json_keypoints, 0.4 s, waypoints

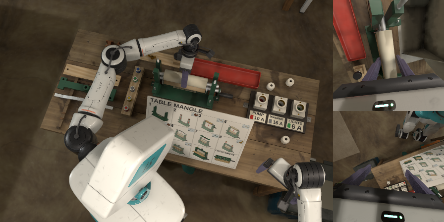R 393 -310 1150, 0 0 -100, 0 100 0, 128. L 538 220 924, -24 -14 -96, -83 -48 27, 58. Base. Camera 94 -146 2214, 21 24 -95, 70 -71 -3
{"right": {"points": [393.1, -309.6, 1270.1, 393.1, -383.6, 1150.1, 393.1, -235.6, 1150.1]}, "left": {"points": [566.2, 236.8, 1039.2, 505.3, 201.8, 934.5, 570.0, 239.0, 913.2]}, "base": [0.0, 0.0, 0.000]}

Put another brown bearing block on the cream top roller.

{"left": {"points": [576.5, 245.2, 1100.9, 515.7, 210.1, 996.1, 580.4, 247.4, 974.8]}, "base": [0.0, -0.1, 0.000]}
